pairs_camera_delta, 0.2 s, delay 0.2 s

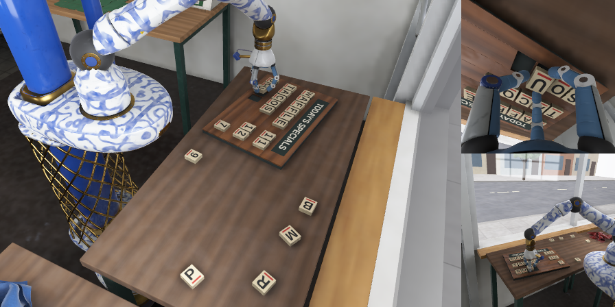R 111 -246 1317, 0 80 60, 58 -49 65, 39, tips 0 -24 145, 27 12 147, -27 12 146. Base. Camera 777, 0 -72 -69

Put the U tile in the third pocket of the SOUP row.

position x=+0 y=+6 z=+9 rotation rx=+0.1 ry=+0.1 rz=-0.1 grip=-15 thumb thumb_x=+0 thumb_y=+0 thumb_z=+0 index index_x=-8 index_y=-2 index_z=-2 middle middle_x=+8 middle_y=-1 middle_z=-2
